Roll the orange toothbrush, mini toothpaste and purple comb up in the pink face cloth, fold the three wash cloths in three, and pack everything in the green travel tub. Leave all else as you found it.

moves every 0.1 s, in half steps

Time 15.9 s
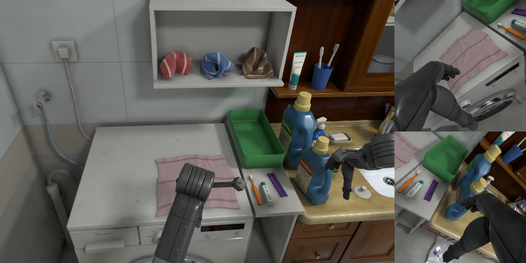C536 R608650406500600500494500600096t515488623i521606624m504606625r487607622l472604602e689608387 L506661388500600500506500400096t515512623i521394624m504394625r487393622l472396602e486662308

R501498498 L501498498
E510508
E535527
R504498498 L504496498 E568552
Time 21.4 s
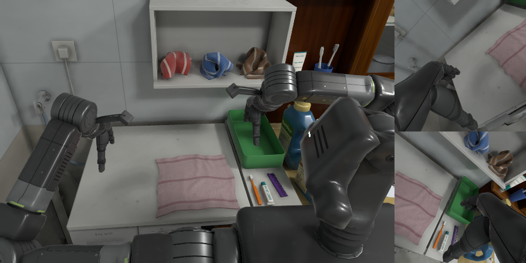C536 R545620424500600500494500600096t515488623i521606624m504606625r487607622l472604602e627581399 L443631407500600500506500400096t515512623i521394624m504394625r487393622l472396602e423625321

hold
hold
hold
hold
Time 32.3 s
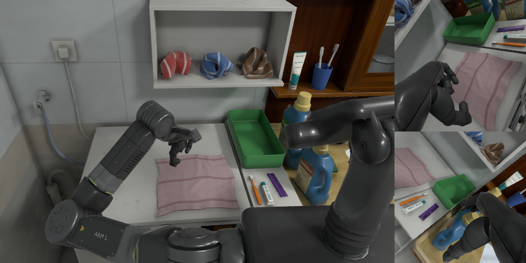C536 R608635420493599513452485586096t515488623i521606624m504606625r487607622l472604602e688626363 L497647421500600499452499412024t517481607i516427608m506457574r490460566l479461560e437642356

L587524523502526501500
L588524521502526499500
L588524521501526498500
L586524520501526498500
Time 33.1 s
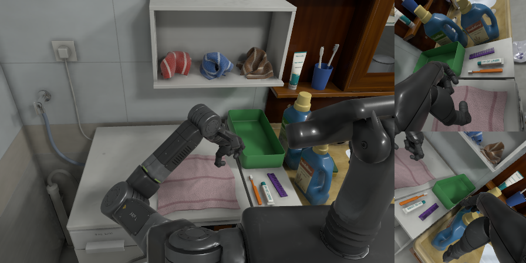C536 R608636420493599513452485586096t515488623i521606624m504606625r487607622l472604602e688626363 L534658431500600500422500437024t516480607i516427608m506457574r490460566l479461560e460650378

L586524520500526500500
L585524522500526500500
L585528522501526498500
L581532521502524499500
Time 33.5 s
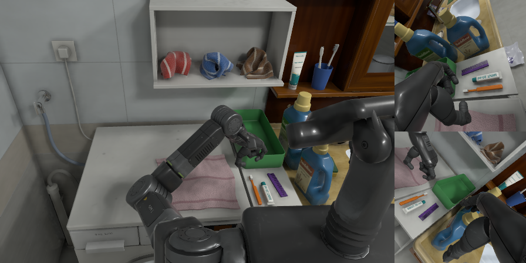C536 R609636420493599513452485586096t515488623i521606624m504606625r487607622l472604602e688626363 L552664436500600499411499454024t516480607i516427608m506457574r490460566l479461560e474651385

L580536519502522499500
L577538520501520498500
L574538519501518498500
L568538518502518501500
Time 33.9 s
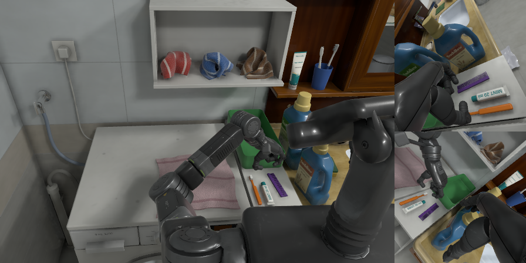C536 R609636420493599513452485586096t515488623i521606624m504606625r487607622l472604602e688626363 L569672441500600499406500467024t516480607i516427608m506457574r490460566l479461560e488652390

L558532515502514501500
L546524512502512499500
L533516509501508498500
L519510505501506498500
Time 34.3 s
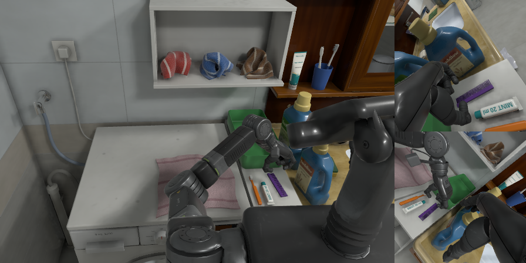C536 R609636420493599513452485586096t515488623i521606624m504606625r487607622l472604602e688626363 L578678444500600499403500475024t516480607i516427608m506457574r490460566l479461560e498652392

L510504501
L502500499
hold
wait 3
L497496497
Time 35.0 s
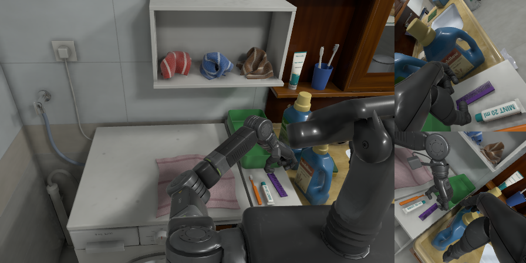C536 R609636420493599513452485586096t515488623i521606624m504606625r487607622l472604602e687626363 L579678444500600500403500476024t516480607i516427608m506457574r490460566l479461560e499652392

hold
L497496497
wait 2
L500504500
L502512501
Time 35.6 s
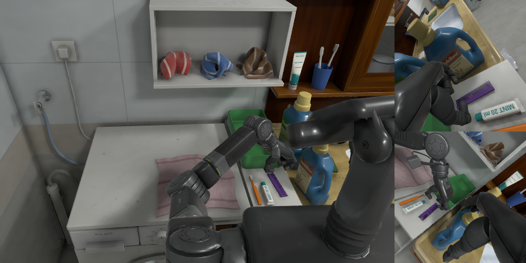C536 R609636420493599513452485586096t515488623i521606624m504606625r487607622l472604602e688626363 L579678444500600500403500476024t516480607i516427608m506457574r490460566l479461560e499652392

L504522501
L505528503
L505532503
L505534503
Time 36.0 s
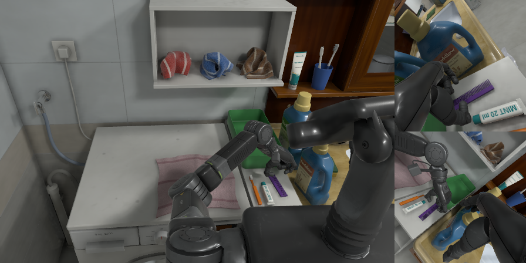C536 R609636420493599513452485586096t515488623i521606624m504606625r487607622l472604602e688626363 L580684445500600500403500476024t516480607i516427608m506457574r490460566l479461560e501654391

L503532503
L502532501
L500534500
L499532498
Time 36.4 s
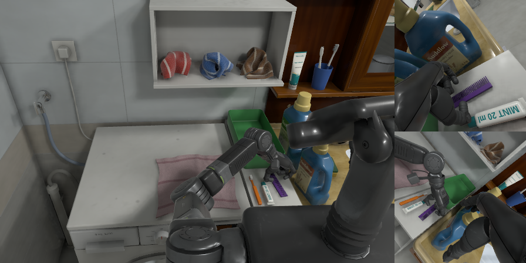C536 R609636420493599513452485586096t515488623i521606624m504606625r487607622l472604602e687626363 L581692446500600500403500476024t516480607i516427608m506457574r490460566l479461560e503656389

L499526498
L499518498
hold
hold
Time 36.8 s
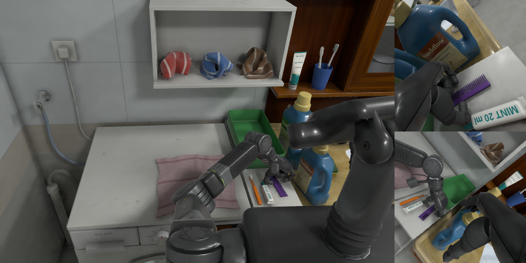C536 R609635419493599513452485586096t515488623i521606624m504606625r487607622l472604602e687626363 L581695446500600500403500476024t516481607i516427608m506457574r490460566l479461560e503657389

L496512499t501499499
hold
hold
L495512497
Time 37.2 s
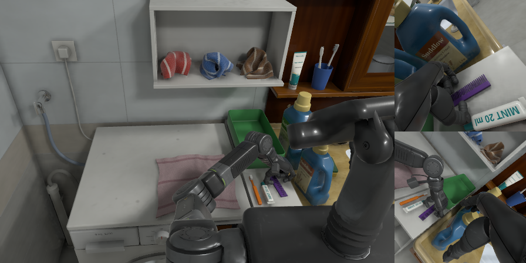C536 R609636420493599513452485586096t515488623i521606624m504606625r487607622l472604602e687626363 L581695446499600500403499476023t516480606i516427608m506457574r490460566l479461560e504657389

L496510499
hold
L499498498
Li500499501
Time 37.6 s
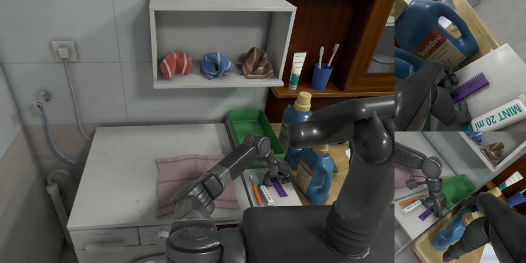C536 R608636420493599513452485586096t515488623i521606624m504606625r487607622l472604602e687626363 L581697446500600500403500476023t517480606i517427607m506457574r490460566l479461560e503658388

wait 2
L499500498
L499502498
Li500498501
hold
L499502498499502502500
Li499498501
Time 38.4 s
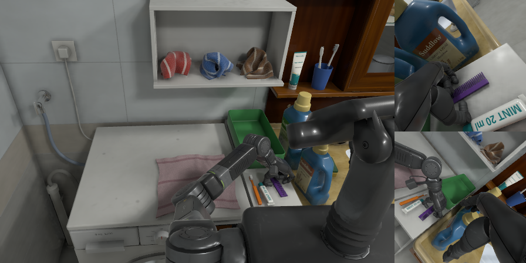C536 R608636420493599513452485586096t515488623i521606624m504606625r487607622l472604602e687626363 L581697446500600500403500476023t517480606i517427607m506457574r490460566l479461560e503658388

L499502498
Lt500499501i500502501
Lt500496501i500504501
hold
Lt500495500i500505501
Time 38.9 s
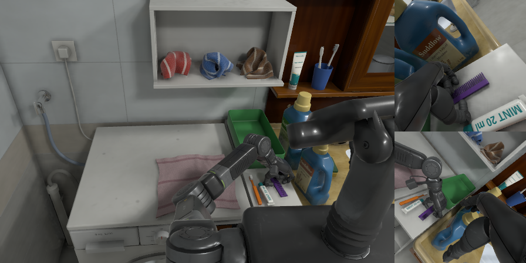C536 R609636420493599513452485586096t515488623i521606624m504606625r487607622l472604602e688626363 L581697446500600500403500476019t517477607i517429607m506457574r490460566l479461560e503658388

Li500505501
Li501505500
Lt501498500i501505500
Lt500502500i500501500
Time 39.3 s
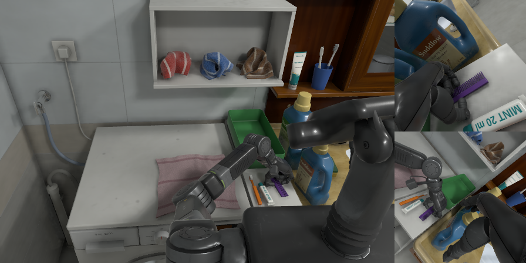C536 R609636420493599513452485586096t515488623i521606624m504606625r487607622l472604602e687626363 L581697446500600500403500476014t517474607i518434607m506457574r490460566l479461560e503658388

Lt500500499i500502499m500500499r500500499l500500499
Lt500498499i500503499m500500497r500500497l501500497
hold
Lt500496499m500500497r500500497
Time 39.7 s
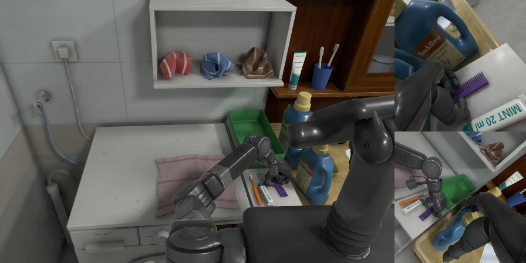C536 R608636420493599513452485586096t515488623i521606624m504606625r487607622l472604602e687626363 L581697446500600500403500477013t517474606i517434607m506457571r490460563l479461557e503658388

Li500504499m500500497r500500497l500500498
Lm500500497l500500498
Lm500500497r500500497l500500498
Lm500500497l500499498
L498494499
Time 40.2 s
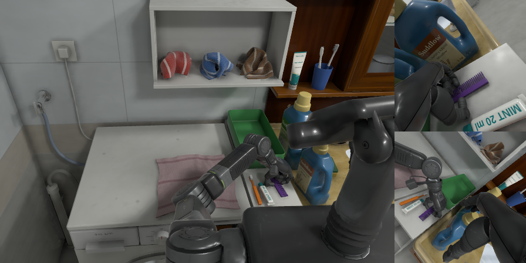C536 R608636420493599513452485586096t515488623i521606624m504606625r487607622l472604602e687626363 L581697446500600500403500477013t517473606i517434607m506457568r490460560l479460555e503658388

L498486499m500500497r500499498l500499498
L499478498
L499476498
L499478498t500498499i501505498m500499499r499498499l500499499
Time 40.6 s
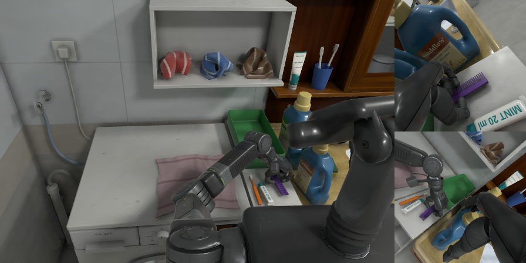C536 R609636420493599513452485586096t515488623i521606624m504606625r487607622l472604602e687626363 L581694446500600500403500476013t517473606i517434608m506457565r490460558l478459553e503657389

L499480498
L497482497
L494482498500498500500
L490476499500496500500
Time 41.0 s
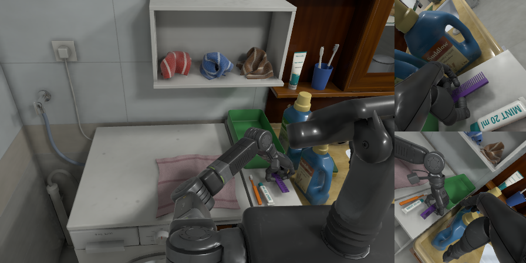C536 R609636420493599513452485586096t515488623i521606624m504606625r487607622l472604602e687626363 L581690446500600500403500476013t517473606i517434608m506456564r490458557l478458552e503656390

L484466500500494500500
L476458498500492500500
L469460498500490500500
L459468498500482500500
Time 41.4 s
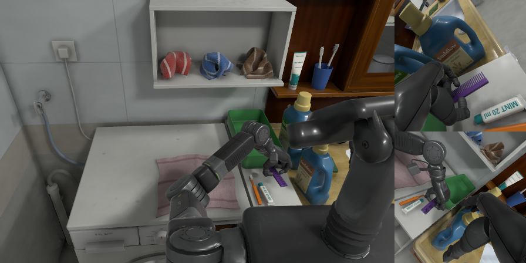C536 R609636420493599513452485586096t515488623i521606624m504606625r487607622l472604602e687626363 L576683446500600500404500471013t517473606i517434608m506456564r490458557l478458552e498654390

L451478500500472500500
L443488498500466500500
L438494499500466500500
L438498499500466500500
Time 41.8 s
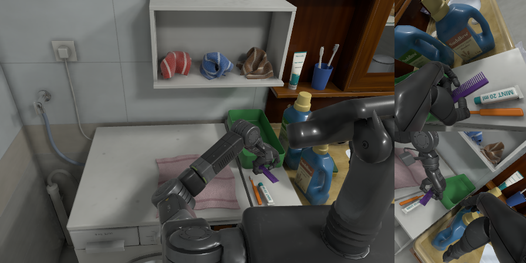C536 R608636420493599513452485586096t515488623i521606624m504606625r487607622l472604602e688626363 L565680446500600500413500450013t517473606i517434608m506456564r490458557l478458552e488657387

L438500499500466500500e451508481
L438498499500466500500
L440498499500468500500
L438500499500466500500
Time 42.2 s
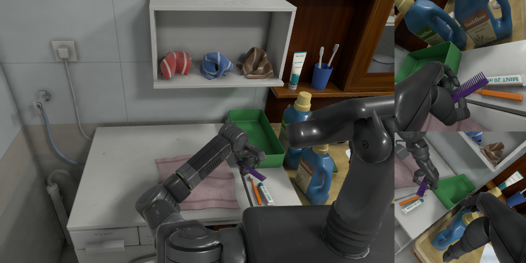C536 R608636420493599513452485586096t515488623i521606624m504606625r487607622l472604602e688626363 L552680446500600500428500430013t517473606i517434608m506456564r490458557l478458552e478659383

L438498500500466500500
L438498500500466500500
L440498499500466500500
L438498499499468502500
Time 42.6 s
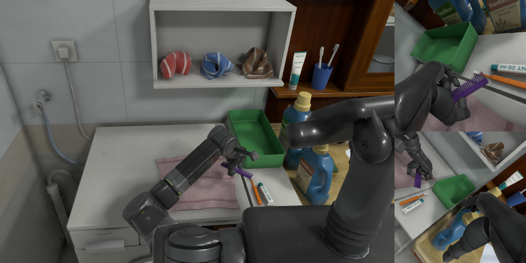C536 R609636420493599513452485586096t515488623i521606624m504606625r487607622l472604602e688626363 L540680446501600500448500414013t517473606i517434608m506456564r490458557l478458552e471661378

L438498499499468502500
L438498499500466500500
L440498499500466500500
L438498499499466502500
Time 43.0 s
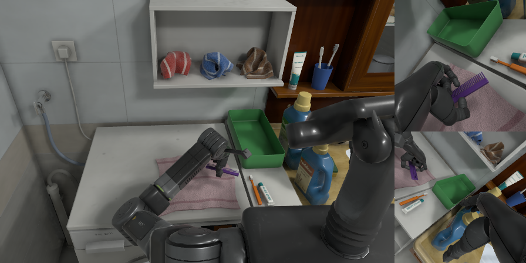C536 R608636420493599513452485586096t515488623i521606624m504606625r487607622l472604602e688626363 L527680446500600500471500404013t517473606i517434608m506456564r490458557l478458552e465662374

L440498499500466500500
L438502499500466500500
L440504499500468500500
L442514500499470502500
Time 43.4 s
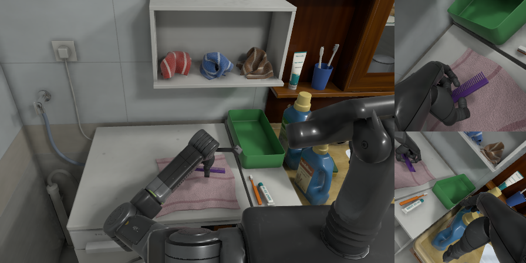C536 R608636420493599513452485586096t515488623i521606624m504606625r487607622l472604602e688626363 L514681446501600500495500400013t517473606i517434608m506456564r490458557l478458552e461662370

L444526500499472502500
L454536501500476500500
L467542500500484500500
L482542497500492500500
